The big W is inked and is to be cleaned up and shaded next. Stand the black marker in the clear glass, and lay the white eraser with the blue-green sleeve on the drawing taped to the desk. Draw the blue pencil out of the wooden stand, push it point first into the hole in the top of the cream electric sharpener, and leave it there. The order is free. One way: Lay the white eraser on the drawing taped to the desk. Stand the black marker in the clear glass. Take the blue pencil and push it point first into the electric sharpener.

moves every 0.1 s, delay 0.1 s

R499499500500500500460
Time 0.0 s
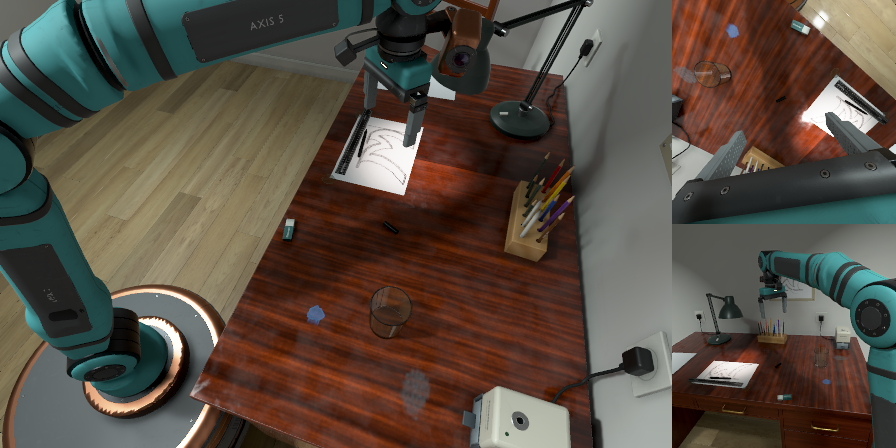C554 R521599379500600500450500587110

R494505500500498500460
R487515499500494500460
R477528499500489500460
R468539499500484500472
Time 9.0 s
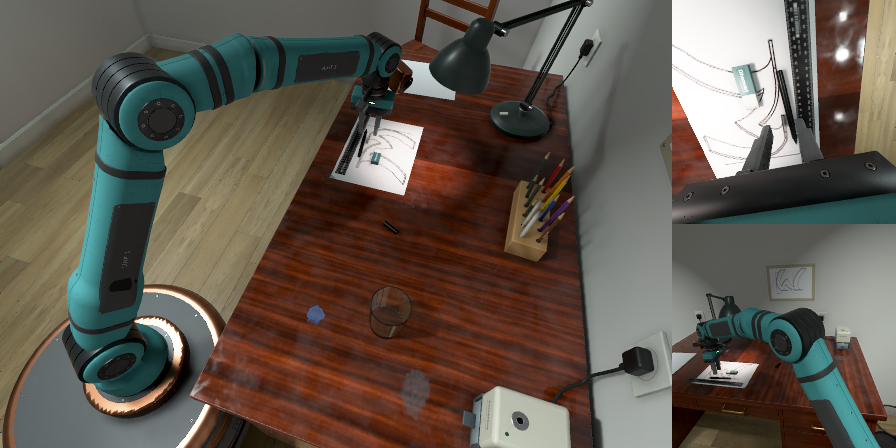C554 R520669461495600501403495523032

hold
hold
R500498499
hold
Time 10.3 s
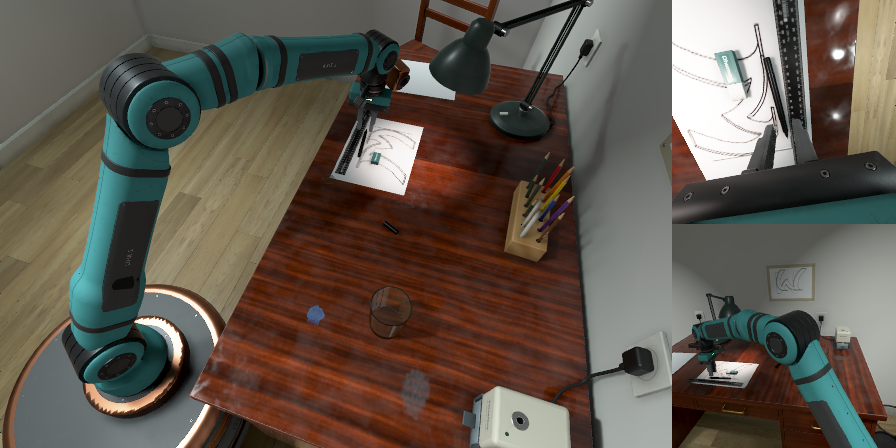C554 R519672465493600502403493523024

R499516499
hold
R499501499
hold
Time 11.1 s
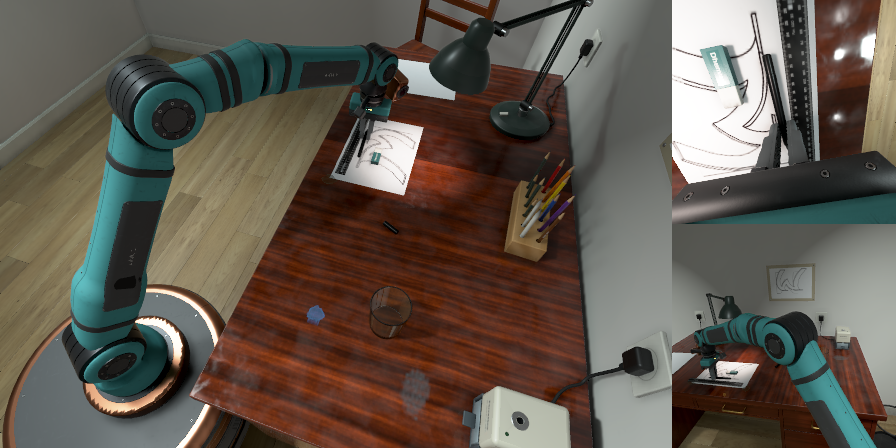C554 R520678465493600501403493523010

hold
R499491498501500500500
R499478495502500500500
R497466485505500499500
R494459469510500497500
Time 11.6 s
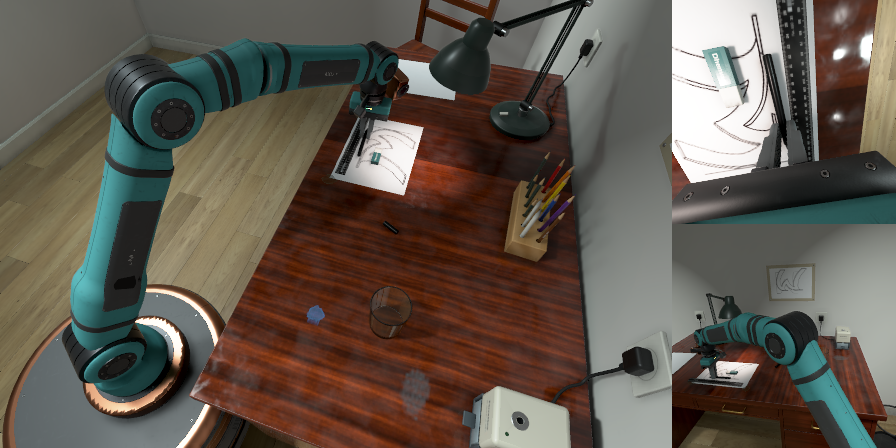C554 R519675464493600502403493523010

R491460454515500496500
R489462443518500495500
R488466439520500495500
R488468438520500495500
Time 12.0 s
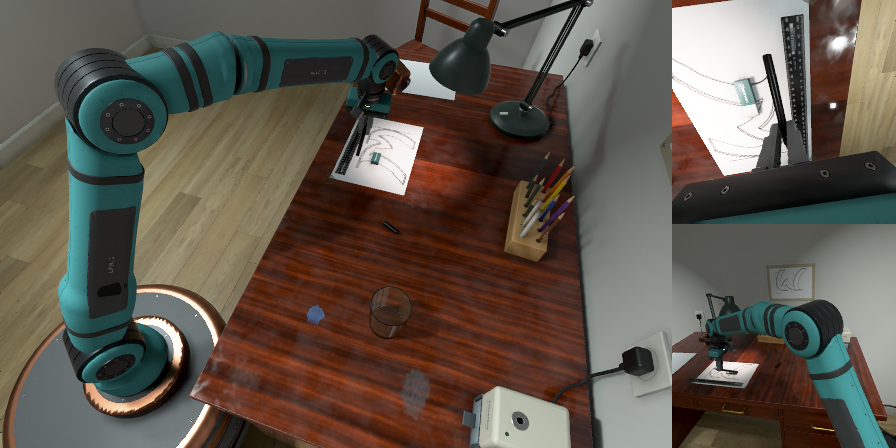C554 R517663452497599516403493521010

R488469438520500494500
R488468438520500494500
R487468438520500494500
R487467438521500495500
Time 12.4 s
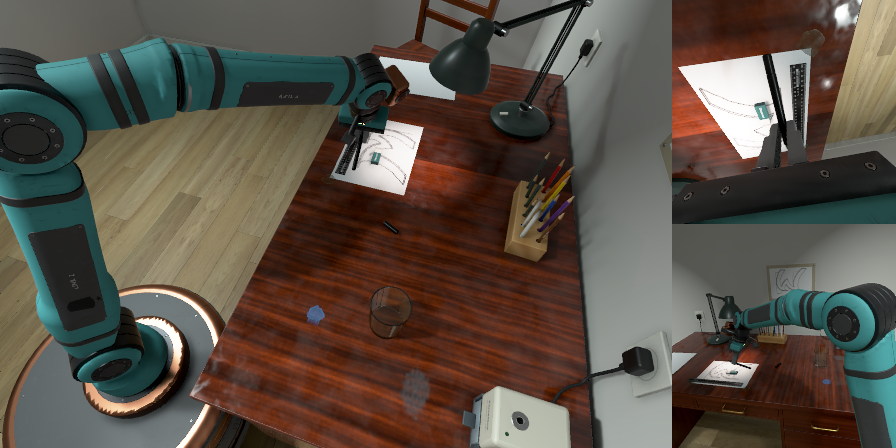C554 R514653432503592539402494520010

R487467438521500495500
R488467438521500495500
R488467438521500494500
R488467438521500494500
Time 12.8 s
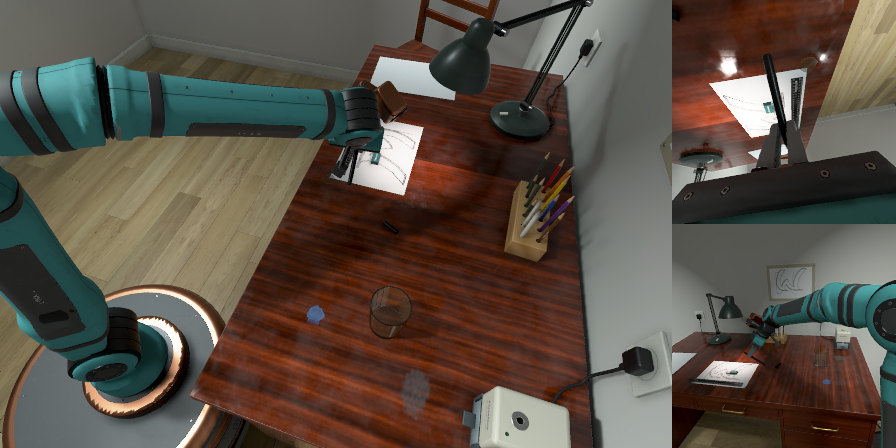C554 R510643412508580560402495519010

R487467438521501495500
R487467437520500495500
R489468436520500495500
R492471435519500495500
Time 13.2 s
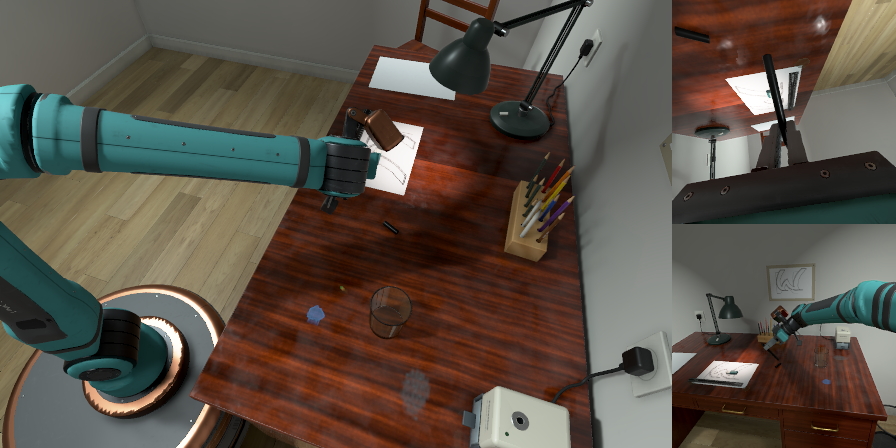C554 R506632391512562577402497518010

R497475434518500495500
R503481432516500496500
R509488431514500496500
R516496431512500497500
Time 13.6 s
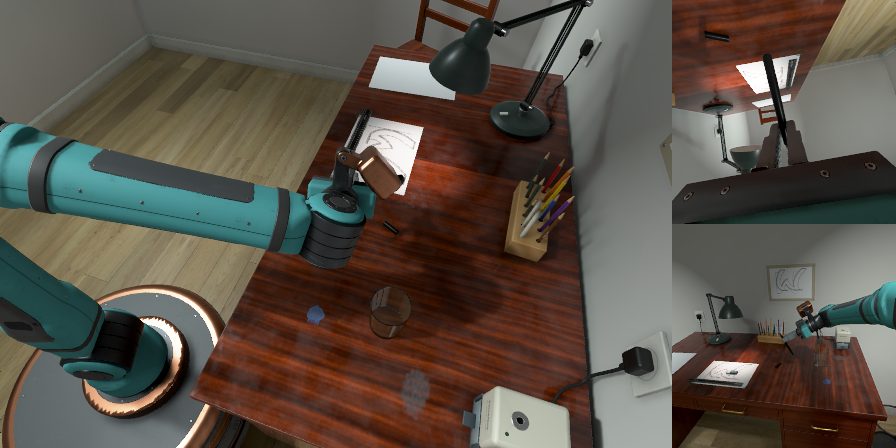C554 R505623369516544588402499518010

R522503433510500498500
R528510436508499499500
R533515439506499499500
R535519442
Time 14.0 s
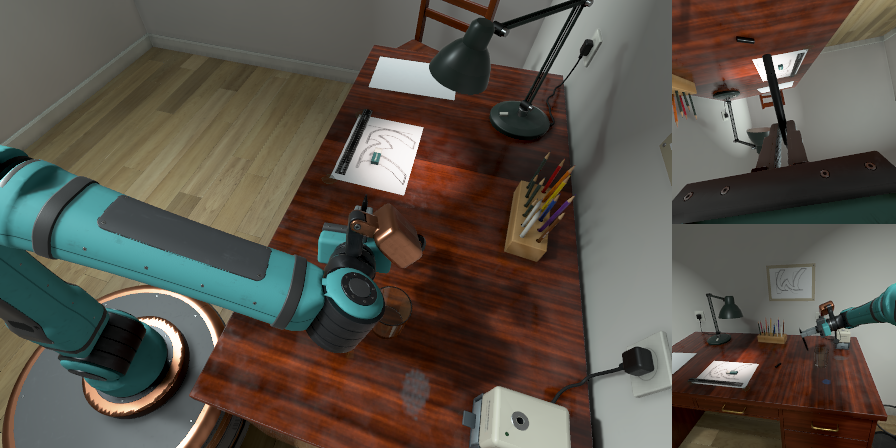C554 R511623347517532593402500518010

R533519449502500499500
R527516458502500500500
R519511472
R510506485
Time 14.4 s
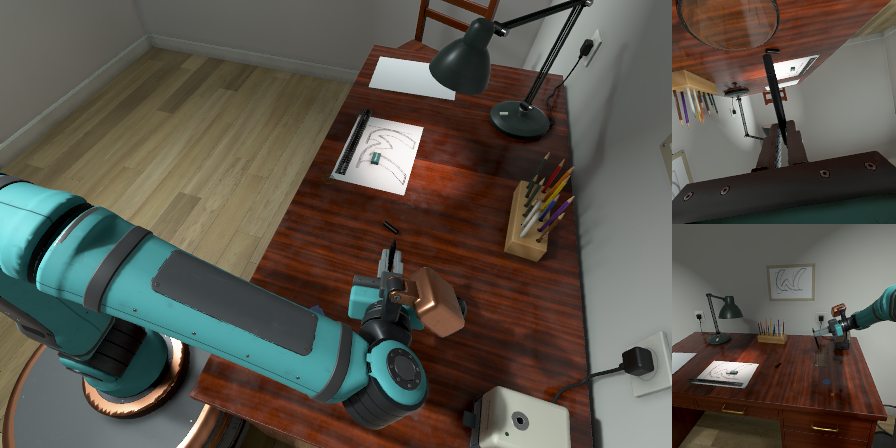C554 R523629329517528595402500518010

hold
hold
hold
hold
hold
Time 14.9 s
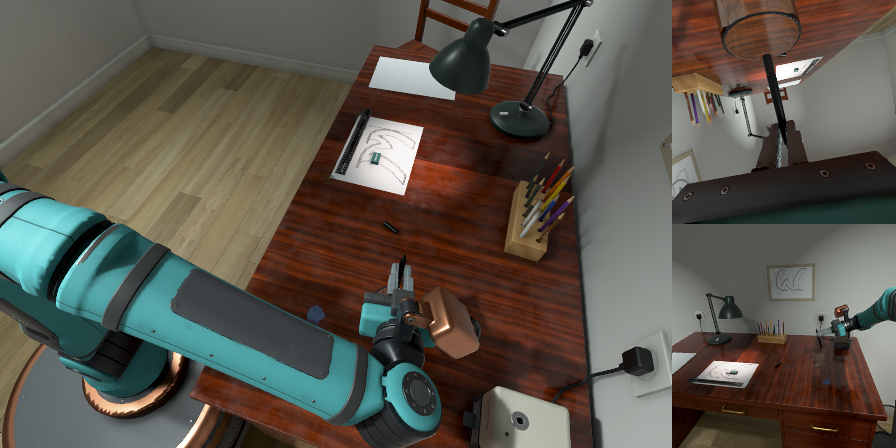C554 R525631325517527595402499518010

R498499501
R498499502
hold
R498498502
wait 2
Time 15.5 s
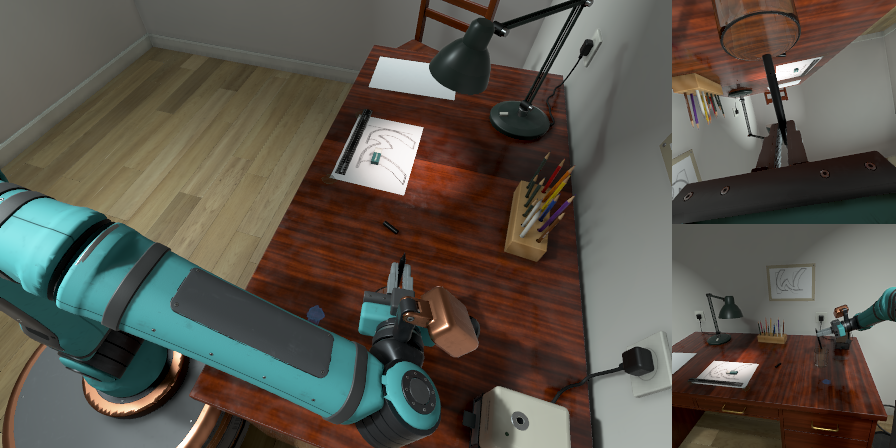C554 R525631325517527595402499518010

hold
R498510500500500499500
R498522500
R498536500
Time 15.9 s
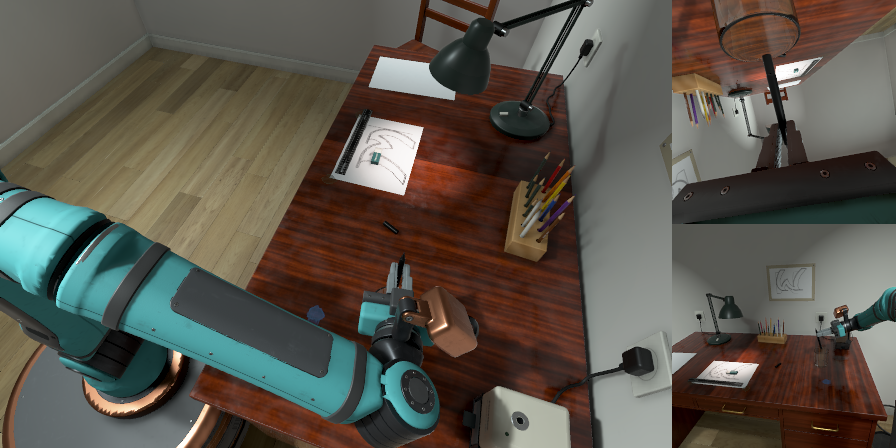C554 R525633325517527595402500518010

R498542501
R498541501
R498537501
R499528500
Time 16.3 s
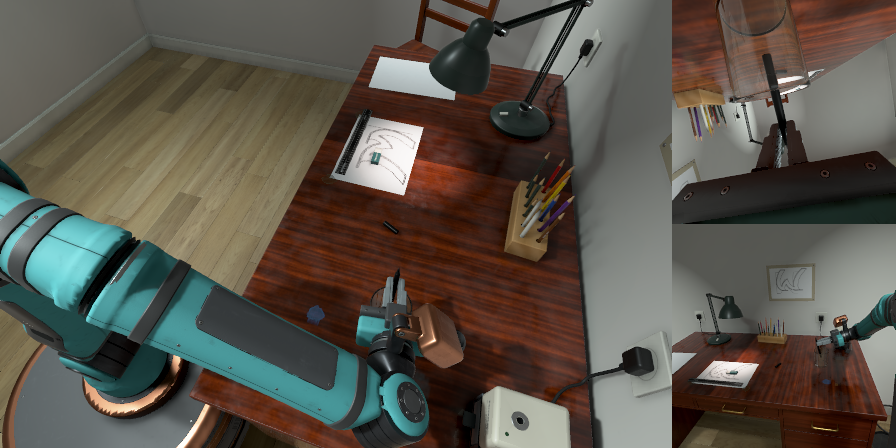C554 R525648325517527595402500518010

R499521500
R499512500
hold
hold
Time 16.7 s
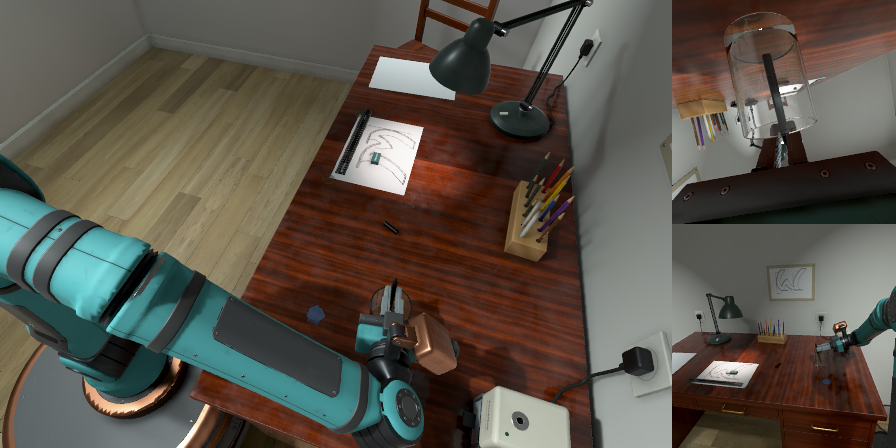C554 R525653325517527595402500518010

hold
R498498500500500500510
hold
hold
R499499501
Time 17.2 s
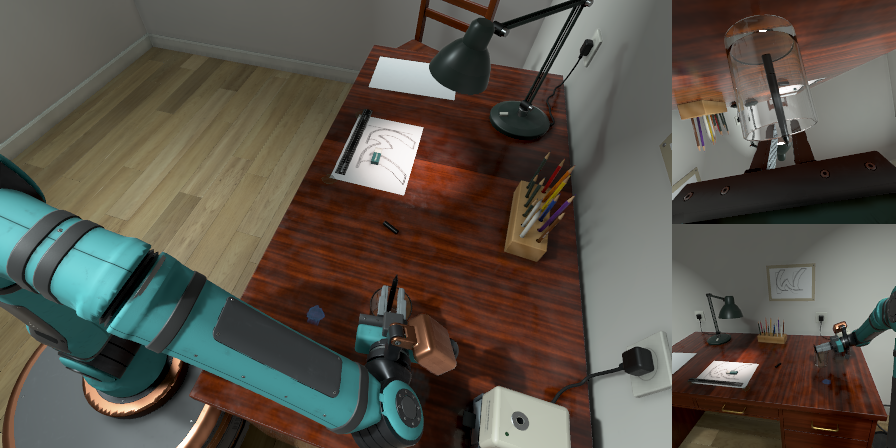C554 R525654325517527595402500518020

R499497499
R498488492499500499500
R500478486497500499500
R514471495491500499500
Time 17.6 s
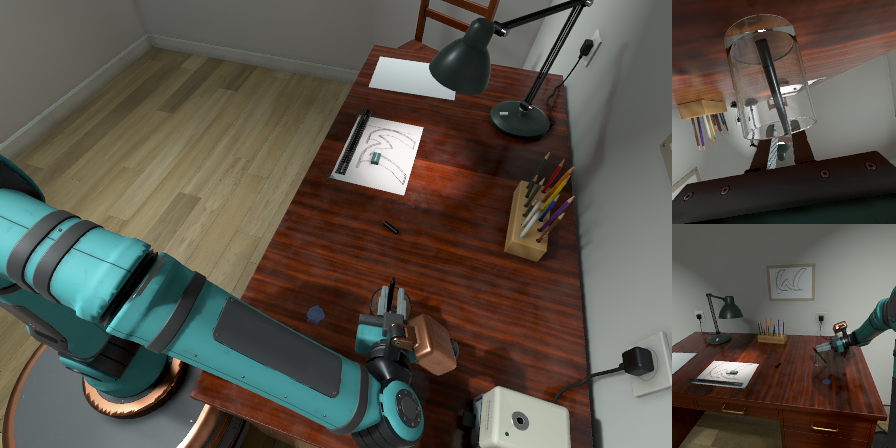C554 R525653325517527595402500518020

R532471512485500500500
R546474528480500500500
R552476536477500500500
R553477538476500500500
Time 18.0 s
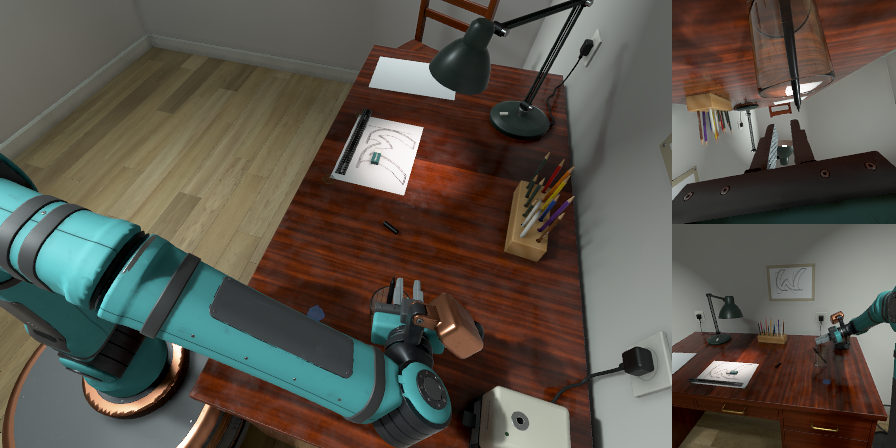C554 R533644326517540590401503517020

R554477538476500500500
R555478538477500499500
R556478537477500499500
R557480537478500499500
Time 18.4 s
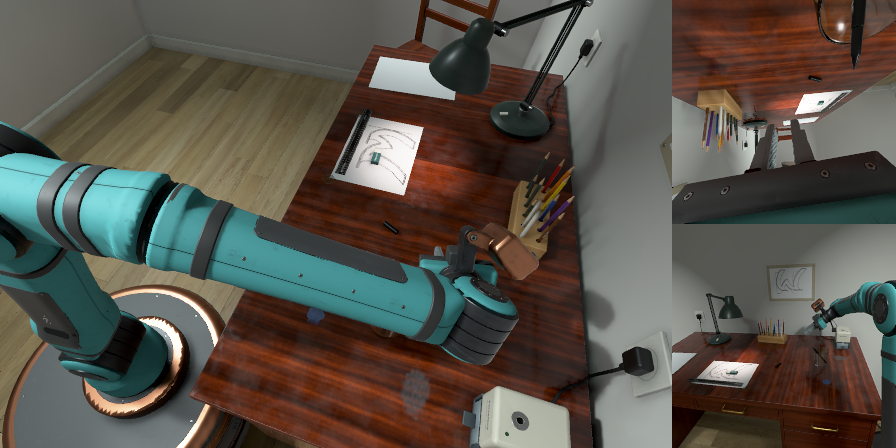C554 R553637340516565574401507514020

R557481536478500499500
R559484535479500499500
R560487534480500499500
R561489533481500499500
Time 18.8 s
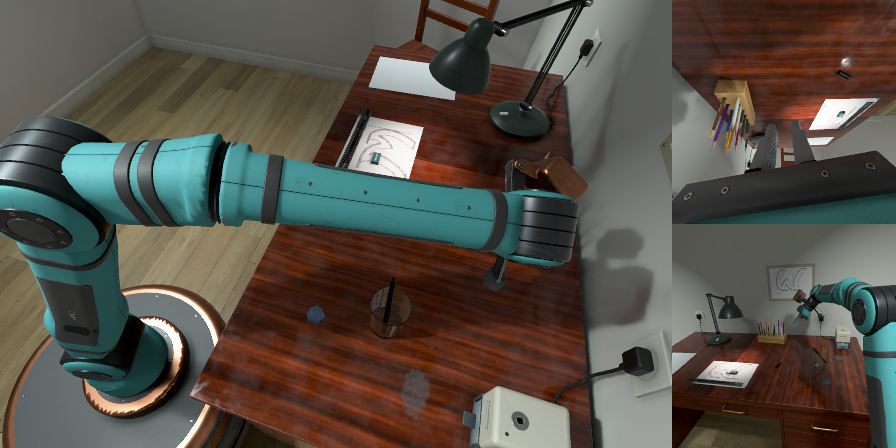C554 R570631350515580558401511512020

R562492533482500499500
R563494532483500499500
R563496530485500500500
R559498527486500500500
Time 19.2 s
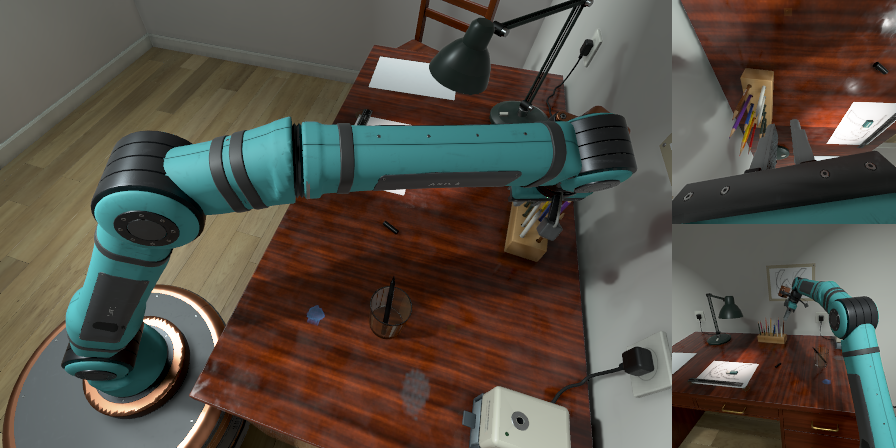C554 R593629363516591537401513508020

R555499524488500500500
R547500521490500499500
R538500517492499499500
R527500512494499499500
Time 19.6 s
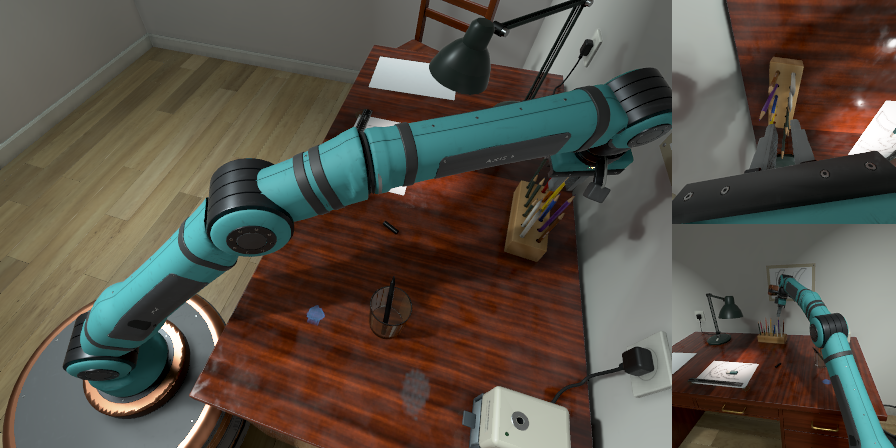C554 R610628370515595525401514507020

R515499507
R506499504498500500500
hold
R499499500
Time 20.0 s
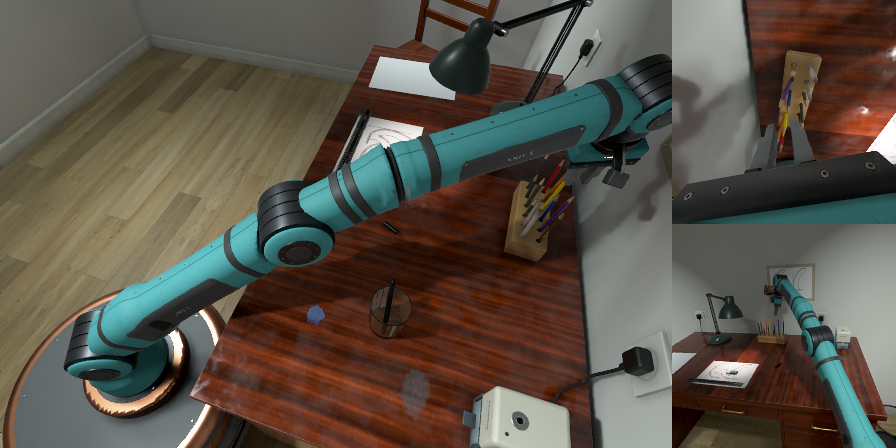C554 R617629373516597520401515505020

hold
hold
hold
R498498500
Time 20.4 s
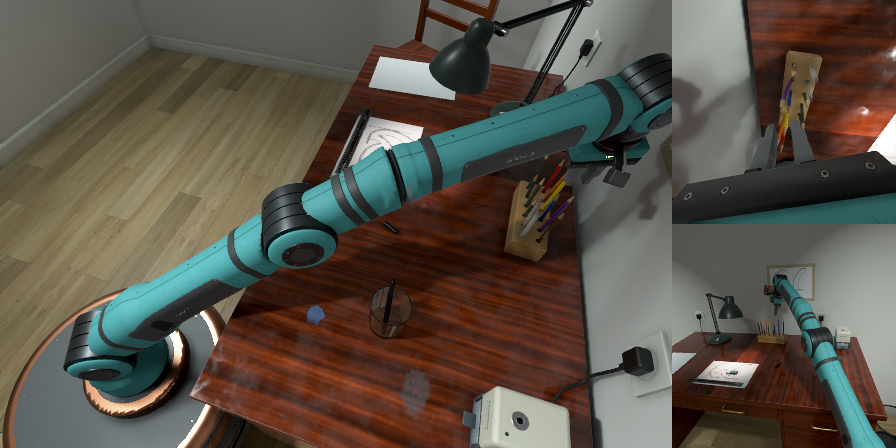C554 R618629373516597520401515505020

hold
R498504501500500501496
R498513502500500505500
R498524503499500507500
R499531505499500508500
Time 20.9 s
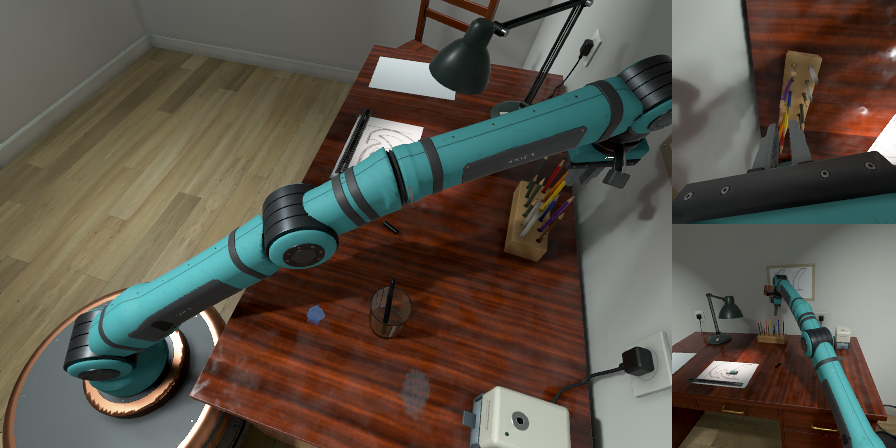C554 R618631373513597520401512505016

R498534506499500507500
R497533506499500505500
R498532506499500504500
R498529505
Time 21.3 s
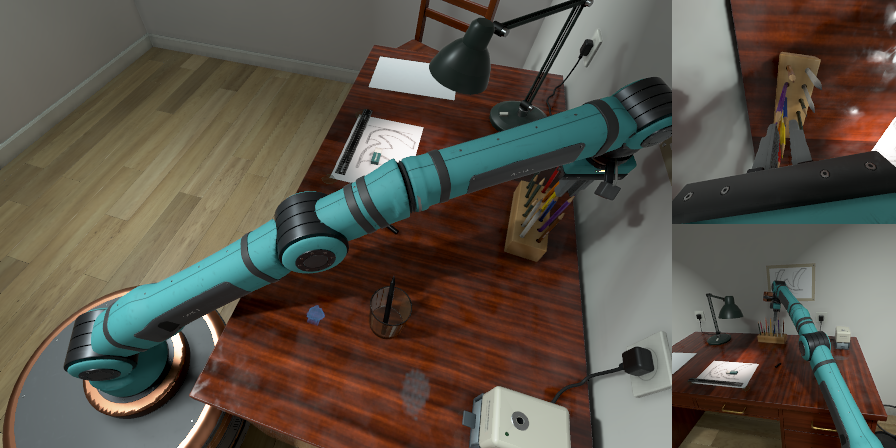C554 R618643375506598519400505505016

R499521504
R498512503500500501500
R498503501
hold
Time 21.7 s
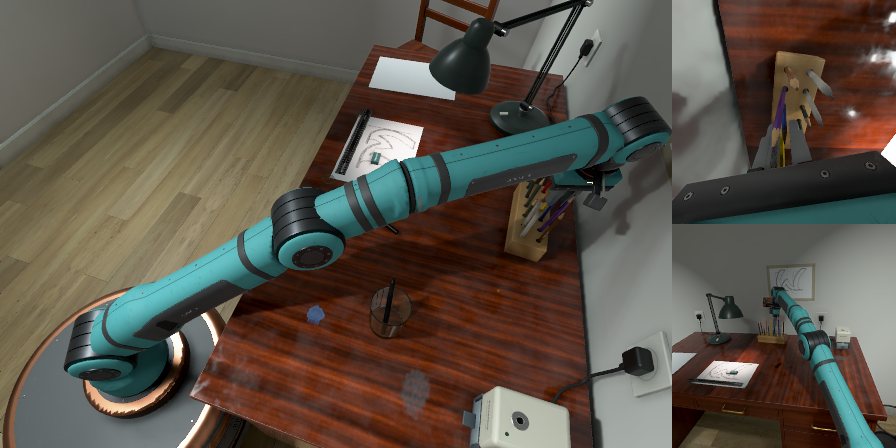C554 R618650376504598518400503505016

hold
hold
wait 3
R497498500
hold
